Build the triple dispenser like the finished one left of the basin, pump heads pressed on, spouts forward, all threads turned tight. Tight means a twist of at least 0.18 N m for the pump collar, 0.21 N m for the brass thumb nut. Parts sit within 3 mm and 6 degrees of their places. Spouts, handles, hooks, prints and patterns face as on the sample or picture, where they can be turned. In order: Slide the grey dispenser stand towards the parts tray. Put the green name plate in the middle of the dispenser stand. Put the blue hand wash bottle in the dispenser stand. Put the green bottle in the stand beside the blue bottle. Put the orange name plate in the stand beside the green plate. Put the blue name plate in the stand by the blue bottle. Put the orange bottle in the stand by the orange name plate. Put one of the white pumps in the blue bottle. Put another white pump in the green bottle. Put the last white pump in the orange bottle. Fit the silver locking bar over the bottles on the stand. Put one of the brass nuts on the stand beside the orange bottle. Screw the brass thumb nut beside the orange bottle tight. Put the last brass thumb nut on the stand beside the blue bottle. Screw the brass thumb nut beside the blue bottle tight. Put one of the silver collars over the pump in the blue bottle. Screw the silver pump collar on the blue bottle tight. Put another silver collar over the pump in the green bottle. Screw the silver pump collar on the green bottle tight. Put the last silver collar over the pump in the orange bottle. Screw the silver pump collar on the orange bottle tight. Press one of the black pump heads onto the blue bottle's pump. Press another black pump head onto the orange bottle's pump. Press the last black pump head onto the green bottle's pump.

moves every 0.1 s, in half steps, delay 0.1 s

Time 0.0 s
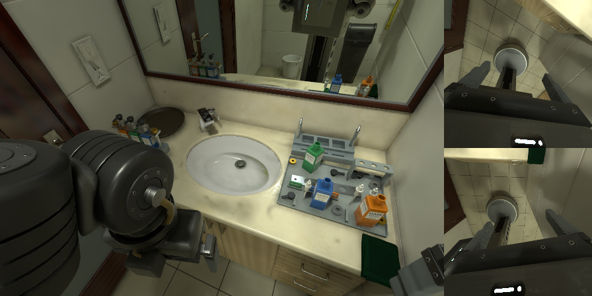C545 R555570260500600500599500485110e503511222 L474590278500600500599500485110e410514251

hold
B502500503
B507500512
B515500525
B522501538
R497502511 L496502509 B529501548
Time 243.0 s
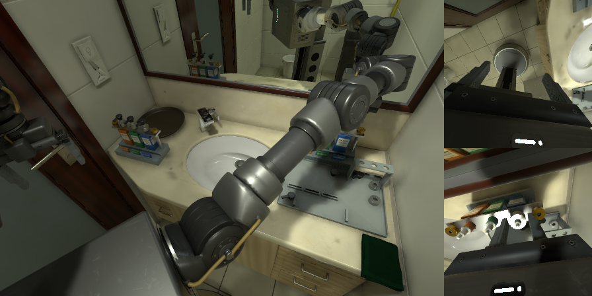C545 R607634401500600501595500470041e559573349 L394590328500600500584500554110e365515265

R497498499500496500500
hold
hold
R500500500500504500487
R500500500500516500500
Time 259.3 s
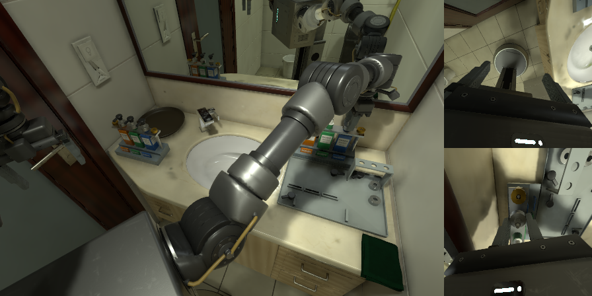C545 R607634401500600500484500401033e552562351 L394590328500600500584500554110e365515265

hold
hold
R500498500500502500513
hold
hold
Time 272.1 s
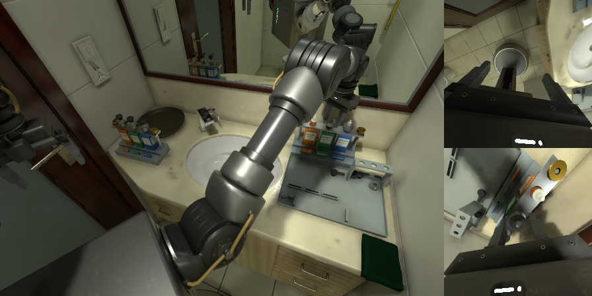C545 R593633407500600500455500589044e543552353 L394590328500600500584500554110e365514265

hold
hold
R500498500500504500484
R500500500500516500500
R500500500500554500500
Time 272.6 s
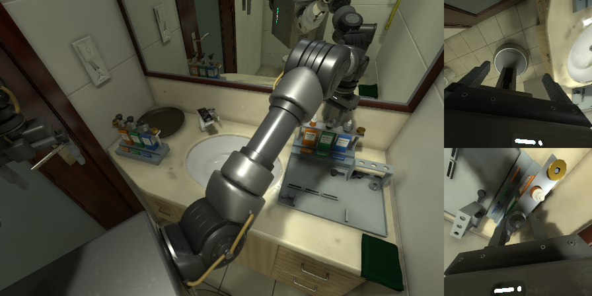C545 R593633407500600500457500590038e543552353 L394590328500600500584500554110e365514265

R499500498500596500500
R499500498500618500500
R499500498500626500494
R499500498500626500500e513520502
R499500498500624500500
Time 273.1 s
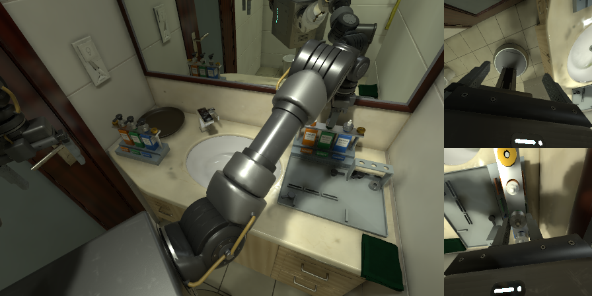C545 R593634407500600500542499591033e545553352 L394590328500600500584500554110e365514265

R499500498498622501500
R499500498498622501500
R499500498498624501500
R499500498500626500500
R499500498500624500500
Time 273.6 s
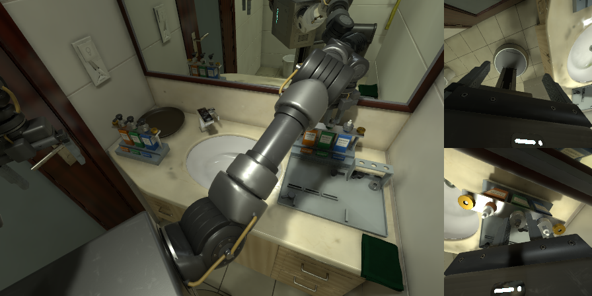C545 R593634407500600500600500504033e547559354 L394590328500600500584500554110e365515265

R499500498500624500500
R499500498501624502500e501518511
R499500498500624500500e499512507
R499500498500624500500e500508504
R499500498500616500500
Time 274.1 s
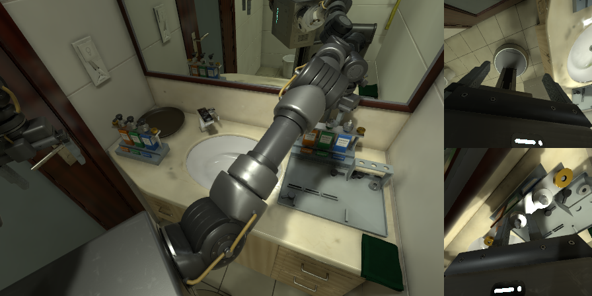C545 R593634407500600500550500413033e548564357 L394590328500600500584500554110e365515265

R498500501500576500500
hold
hold
R499500498
hold
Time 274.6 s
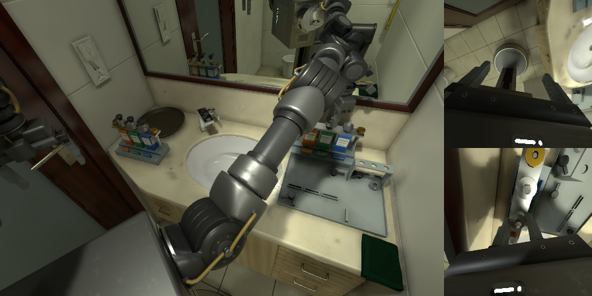C545 R593634407500600500507500400033e547565358 L394590328500600500584500554110e365514265

hold
R500500500500496500510
R500500500500486500508
R500500500500446500500
R500498500500404500500
